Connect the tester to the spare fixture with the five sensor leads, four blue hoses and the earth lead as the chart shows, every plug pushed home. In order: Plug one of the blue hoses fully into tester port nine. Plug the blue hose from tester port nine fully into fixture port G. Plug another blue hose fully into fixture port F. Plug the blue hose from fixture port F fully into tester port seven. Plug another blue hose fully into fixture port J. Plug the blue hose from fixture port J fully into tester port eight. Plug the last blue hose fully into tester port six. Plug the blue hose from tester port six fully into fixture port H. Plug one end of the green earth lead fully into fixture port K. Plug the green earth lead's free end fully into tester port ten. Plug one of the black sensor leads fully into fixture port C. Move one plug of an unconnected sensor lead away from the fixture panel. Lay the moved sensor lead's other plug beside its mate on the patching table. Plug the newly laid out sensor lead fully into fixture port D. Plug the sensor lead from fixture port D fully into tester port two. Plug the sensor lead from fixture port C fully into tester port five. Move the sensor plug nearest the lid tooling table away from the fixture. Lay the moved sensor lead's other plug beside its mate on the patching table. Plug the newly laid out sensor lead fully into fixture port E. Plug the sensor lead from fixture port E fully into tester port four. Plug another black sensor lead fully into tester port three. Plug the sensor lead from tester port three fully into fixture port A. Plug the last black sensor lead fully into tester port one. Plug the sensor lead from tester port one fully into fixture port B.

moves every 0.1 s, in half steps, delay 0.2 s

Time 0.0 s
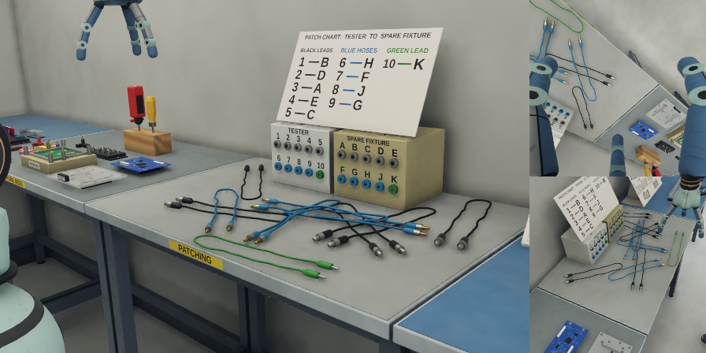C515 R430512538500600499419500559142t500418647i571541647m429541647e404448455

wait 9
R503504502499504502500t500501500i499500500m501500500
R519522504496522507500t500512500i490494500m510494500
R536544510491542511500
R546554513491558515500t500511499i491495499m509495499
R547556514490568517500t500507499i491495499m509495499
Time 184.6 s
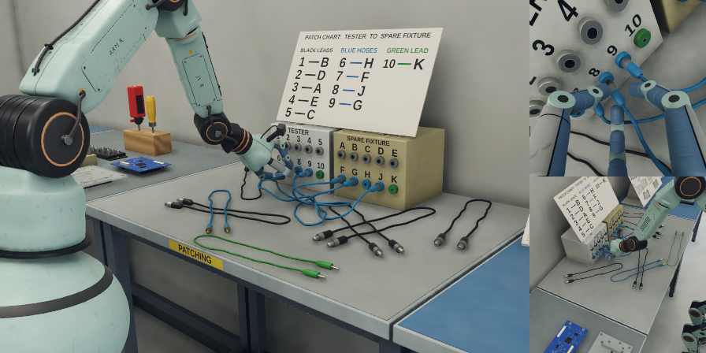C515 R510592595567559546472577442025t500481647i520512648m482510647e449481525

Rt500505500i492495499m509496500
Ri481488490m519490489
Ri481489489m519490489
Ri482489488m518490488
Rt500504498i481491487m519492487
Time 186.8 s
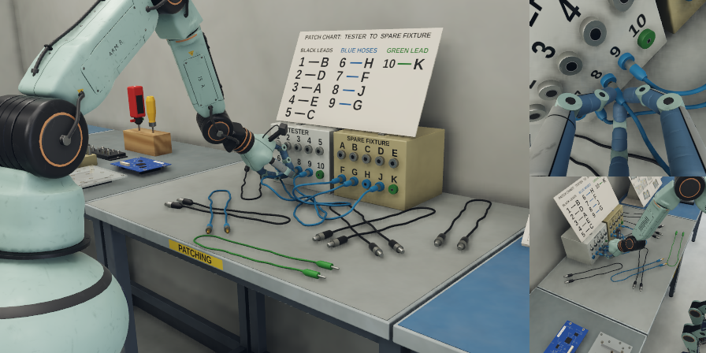C515 R511592597567559545472576442008t500490646i511509644m492508644e450482525

Rt500489503
R510500508
R506500507t500501500
R504498506t500506499
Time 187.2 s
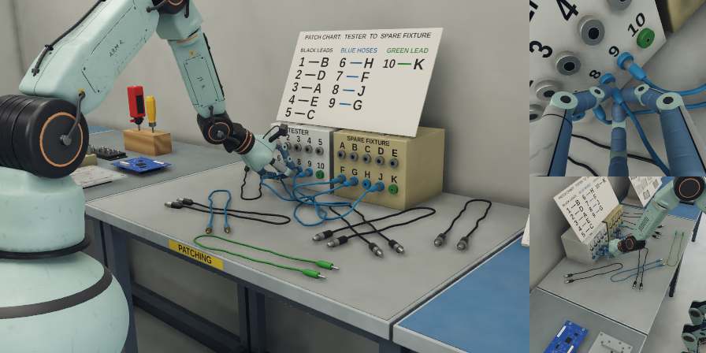C515 R512593596566560545472576441012t500482648i511507644m492506643e450482525

R504496506
R508496507
R509496510t500508497
R512496513t500512495
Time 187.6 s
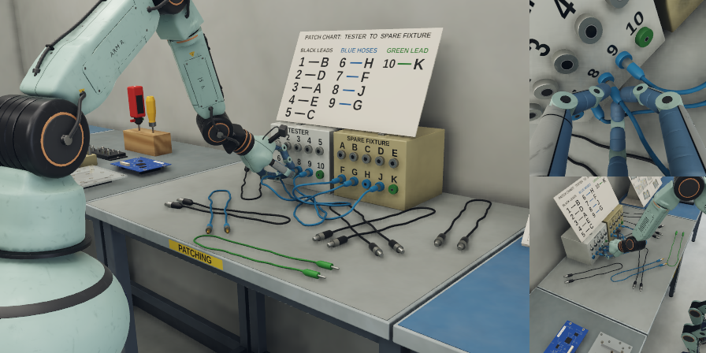C515 R511593596566559545472576442010t500482648i511505643m492505642e450482525

R512498513t500515493
R512498513t500516492
Rt500516491
hold
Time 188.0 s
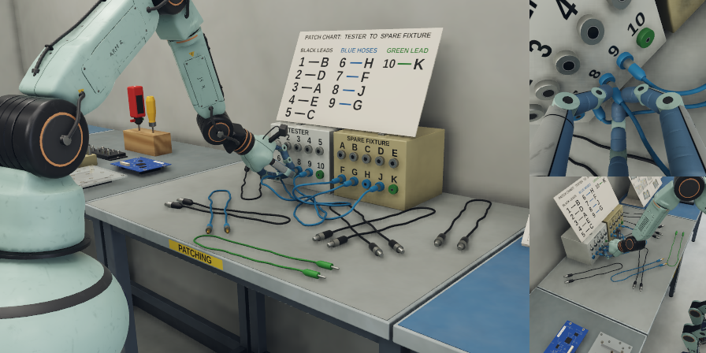C515 R511593596567559545472576442009t500485647i511507644m492506643e450482526

hold
R508502507
R505502504
R504502501
R504502501
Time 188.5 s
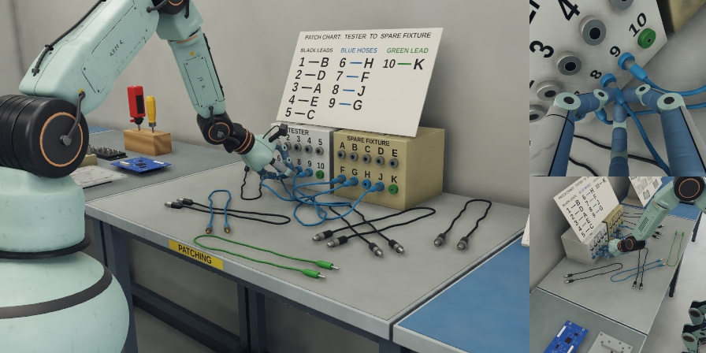C515 R512593597567559546472576442008t500489645i511508644m492508643e450482526

R505502504
R508502507
R512502509
R511502511
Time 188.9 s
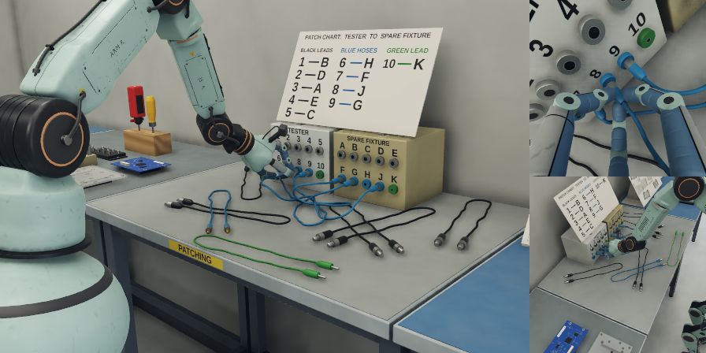C515 R511593597567559546472577442008t500489645i512508644m492507643e450482526

R511502511
Rt500495503
Rt500493505
Rt500491505
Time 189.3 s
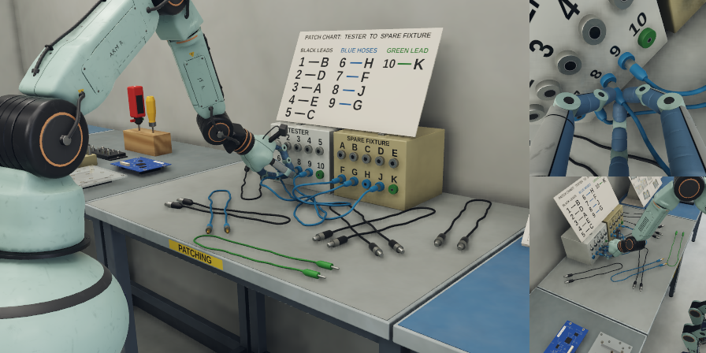C515 R512593597567559546472576442008t500489645i511509644m492508643e450483526

hold
R513500511t500501500i480491488
R515500512t500507496m518492488
R515500512
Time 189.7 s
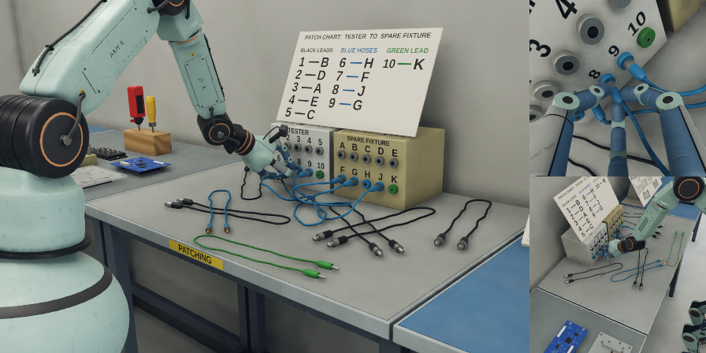C515 R512593597567559545472576442012t500480650i511506643m492505642e450483526

hold
R511500511t500508496
Rt500511495
Rt500496499i501501501m497501502
R506502507t500494499i509506504m486506505
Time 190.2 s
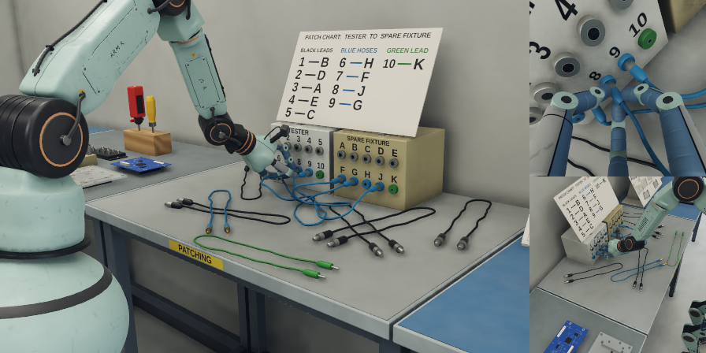C515 R512593597566559546472576442010t500483648i511506643m492506642e450483526

R502504501t500493499i511506504m484506505
R499504497t500497500i510505503m484505504
R496504494i509504502m487504503
R490500492m489504503
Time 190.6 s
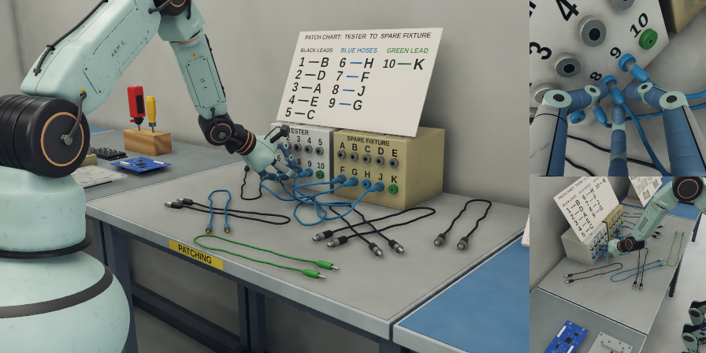C515 R512593597567559546472577442024t500478646i517510646m485510646e450483526

R485494490t500501500i507504502m490504503
R473480481
R461468472496496499500m493504502
R461468468486480499500i497499499m497502501
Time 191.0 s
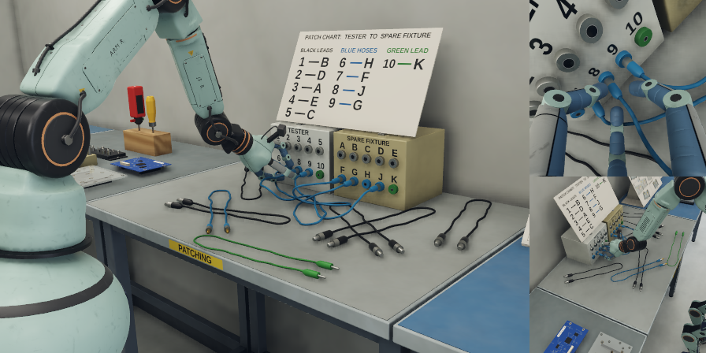C515 R510592595567559546472577442032t500478646i523512648m478511647e450481525

R469474469474464501500i495498499m504499499
R477480472468458500500m508497498
R482482476467456498500i497498499
R483484476469454497500
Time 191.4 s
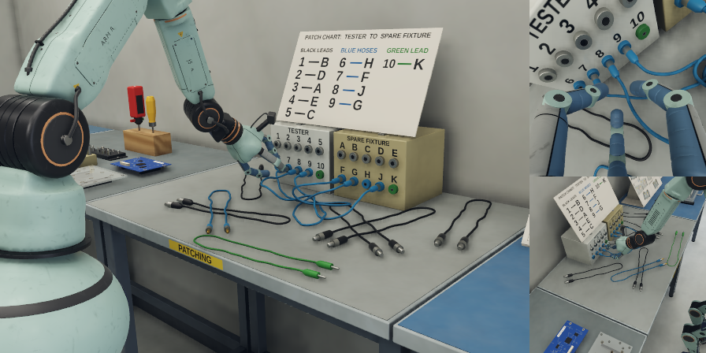C515 R502586589558565549485568428033t500479646i521512647m475513648e446472518

R485486477469456497500
R487488478470456495500i499500500
R486488480470454495500
R489490479472454495500
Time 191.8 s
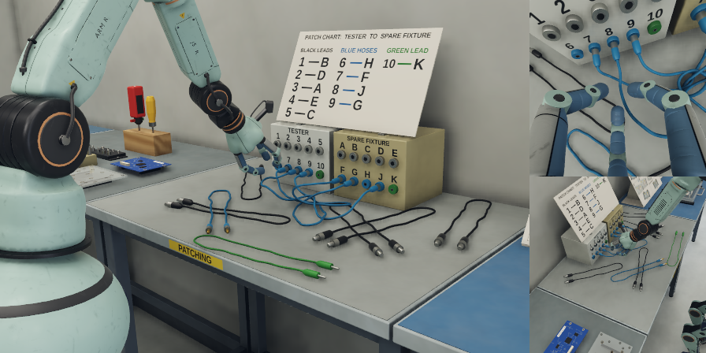C515 R498583583544575550514549414028t500479646i519511647m481511647e445465509

R488490480474454496500
R489492479474452494500
R488492480476450495500
R489492483480450496500
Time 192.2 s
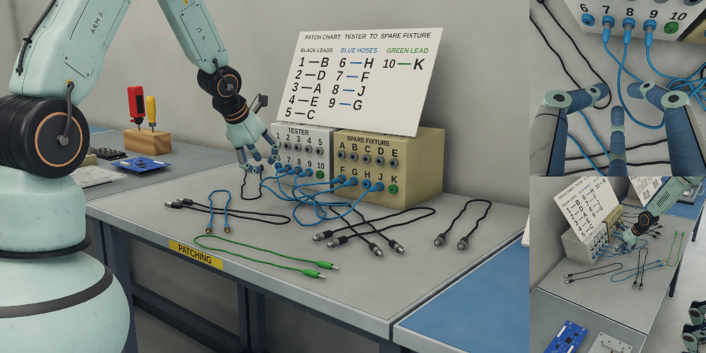C515 R495581579530584546546529416027t500479646i519511647m481511647e445462504

R489494483482450497500
R490496481481448499500
R492496482479448498500
R491496484480450496500
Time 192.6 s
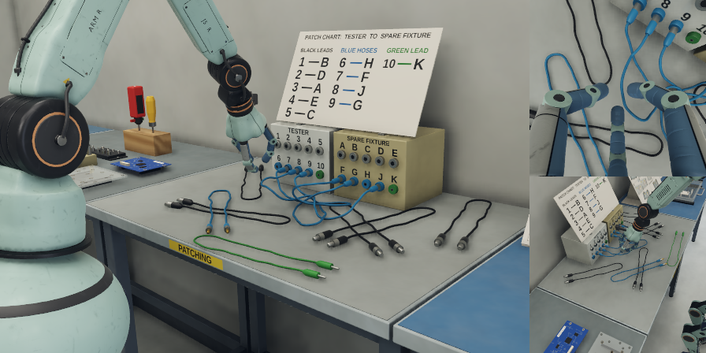C515 R492580574516590541576516437027t500479646i518511647m481511647e445460501

R491496486482450497500
R489498483481450499500
R489498483481450499500
R491498486481450499500
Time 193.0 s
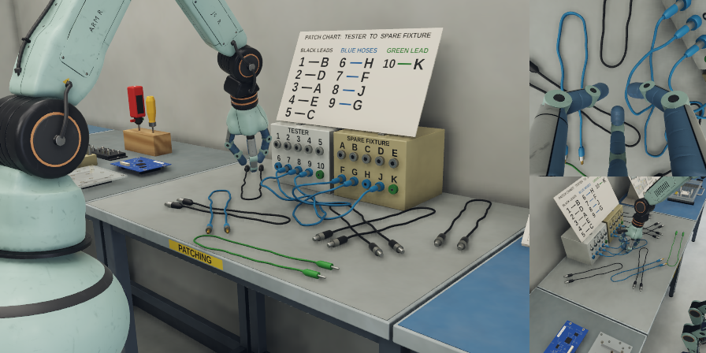C515 R489579570503595531595507469027t500479646i518511647m481511647e446460500

R489500485479450498500
R489500485478450500500
R491500486480450503500
R491502486480450503500
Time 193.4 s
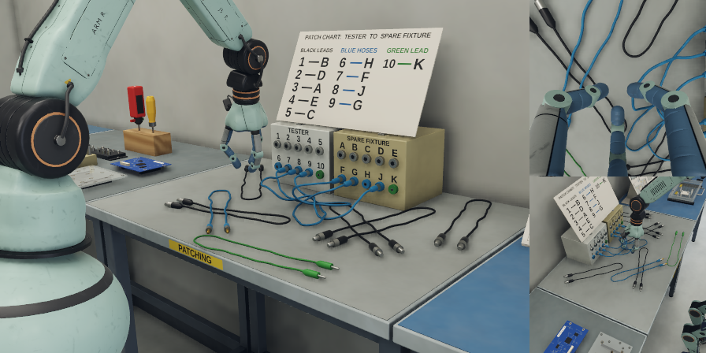C515 R487579566495599516600504506027t500479646i518511647m481511647e447462502

R488502487480450503500
R486502486479450505500
R489502485476452506500
R489504485476452508500
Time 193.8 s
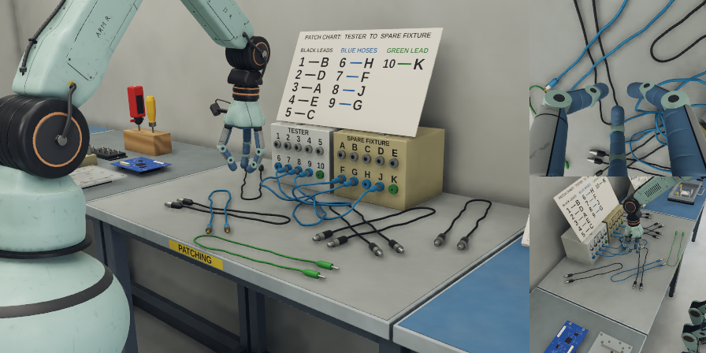C515 R484579562490599498590510542027t500479646i518511647m481511647e449465506

R489506485476452508500
R489504485474454507500
R487504484472454511500
R487508484472454513500
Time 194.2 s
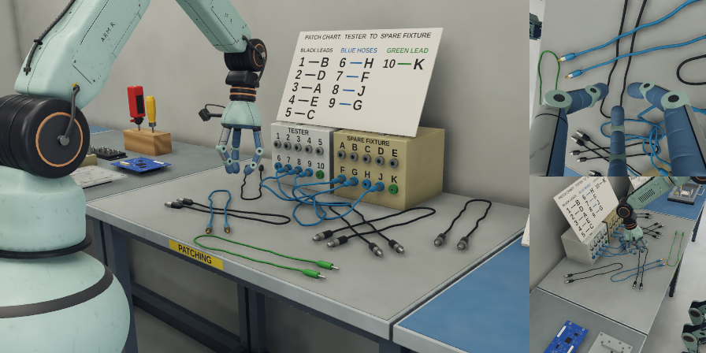C515 R482579558489596476568525569027t500479646i518511647m481511647e449469512

R487510484470456512500
R486510482469458514500
R486512482468460516500
R486514480466462515500
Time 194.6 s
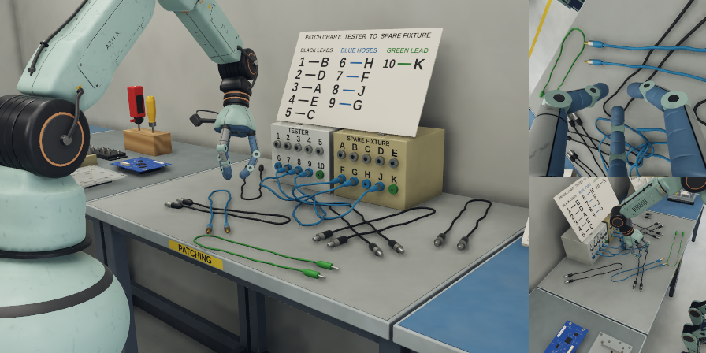C515 R479581554493588452539547580027t500479646i518511647m481511647e449475519

R487518478464462516500
R489522479461466517500
R492528477464472516500
R496530477479482509500
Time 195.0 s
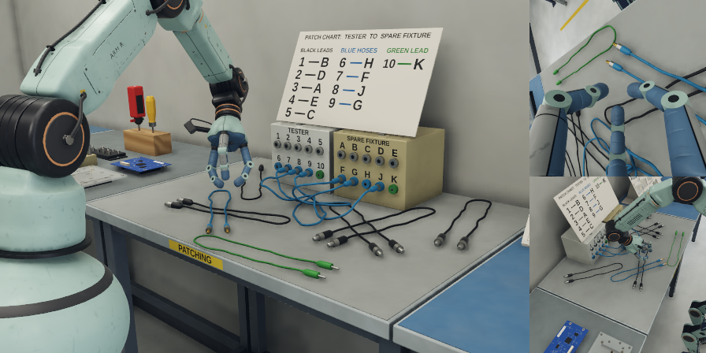C515 R476583548500572430508570571027t500479646i518511647m481511647e448484528

R500530478492494503500
R499518487
R500506496
hold
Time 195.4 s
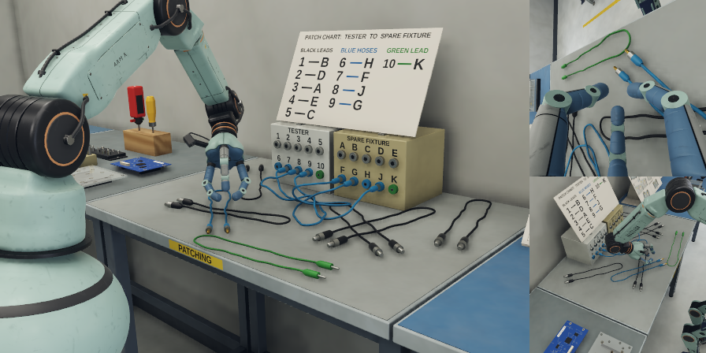C515 R476589544504561421497579561027t500479646i518511647m481511647e448492533

hold
R501508481500496500500t500502499i496498498m504498498
R502516462500494500500t500508497i489493495m512493495
R501524453500494500500t500504499i495497498m506497498
R502530451500492500500t500509496i489493494m512493494
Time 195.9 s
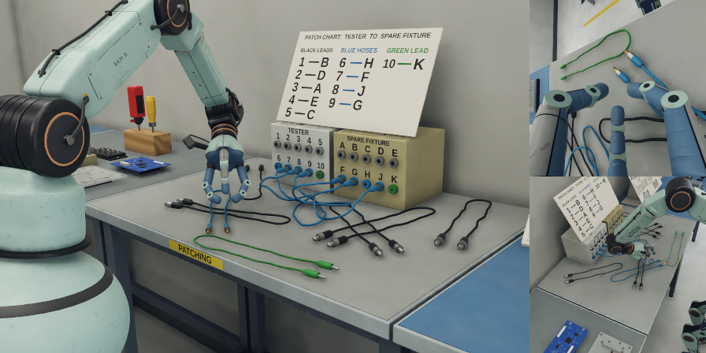C515 R476590542505562421496579561026t500479646i518511646m481511647e449491533

R502532462t500496502i505503503m495503503
R502530477
R500532489t500494503
R500532496
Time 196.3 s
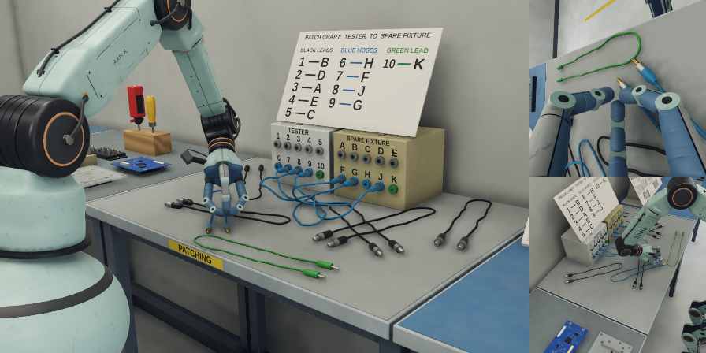C515 R476596532508562422493579561006t500487643i509505642m491505642e450489531

R500522500
Ri502504501m498504501
hold
Ri503507502m497507502
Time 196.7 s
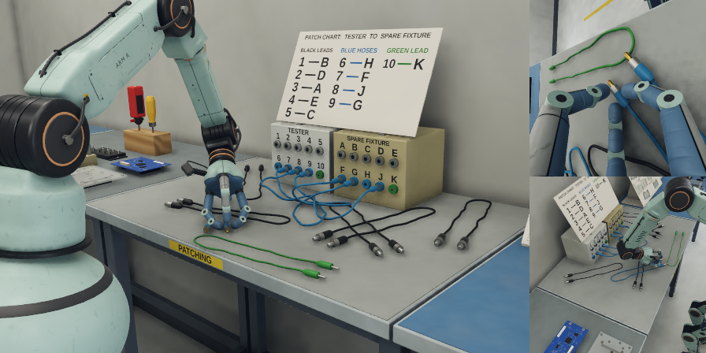C515 R476602531508561422493579561018t500481646i515504645m485504645e451493533

R501506498500498500500i503508503m497508503
Rt500506500i496503502m504503502
Rt500508500i480494489m519494490
hold
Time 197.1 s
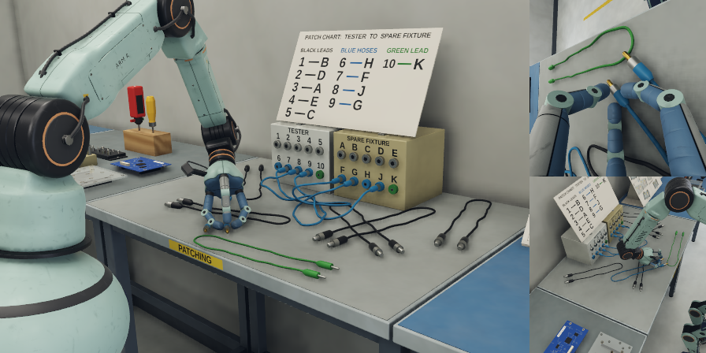C515 R476602531509562422493579561018t500480646i515504645m485504645e451493533

Ri485497491m514497492
Rt500503499i486499493m514499493
Rt500505499
Rt500507498
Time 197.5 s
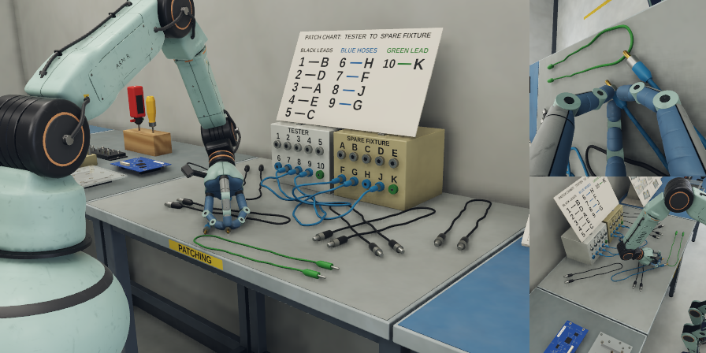C515 R476602531509562422493579561008t500486647i511501643m488501643e451493533

hold
hold
Rt500501499
hold
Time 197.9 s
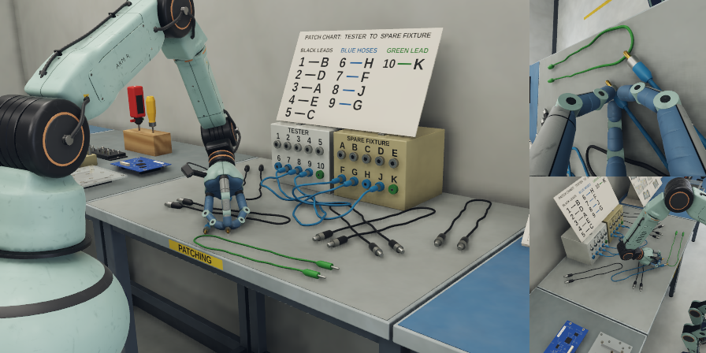C515 R476602531509561422493579561008t500487647i511502643m488502644e451493533

Rt500501498
Rt500503498
Rt500504498
R500490500t500505498
R500476500
R499458502
R500448504
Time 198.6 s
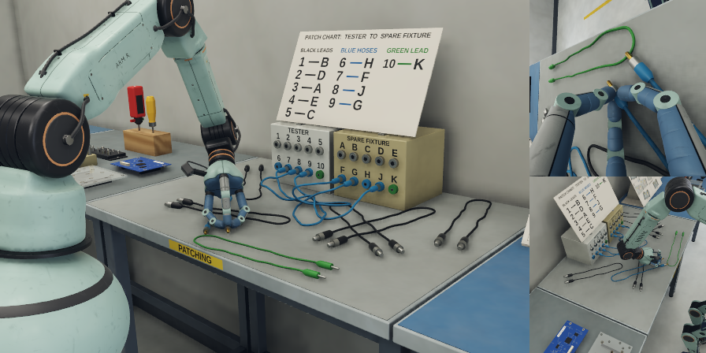C515 R476601531509562422493579561007t500489646i511502643m488502644e451492533

R499462504
R499486502
hold
R500500500
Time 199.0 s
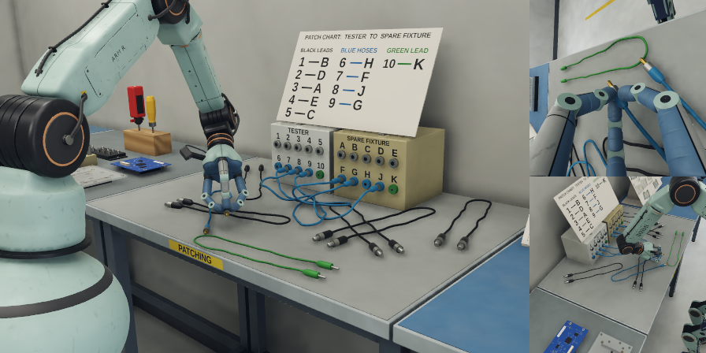C515 R476593531509562422493579561007t500489646i511503643m488502644e449486530

R500498500
R500478504501496498500
R500454511503488497500
R501450526507472494500
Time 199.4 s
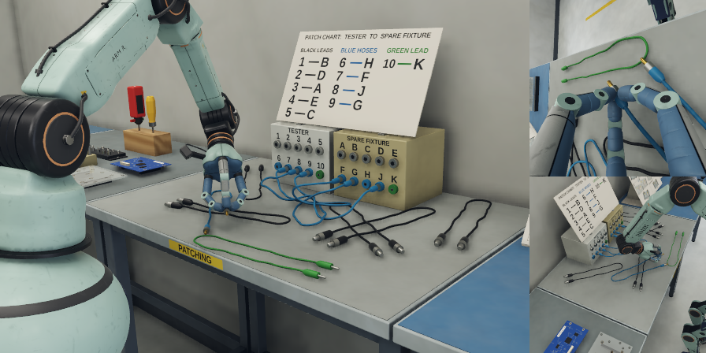C515 R476592532509562422493579561007t500489646i511503643m488502644e449486529

R502458539507458492500
R503470548505450491500
R505480549505448493500
R503486546502448494500
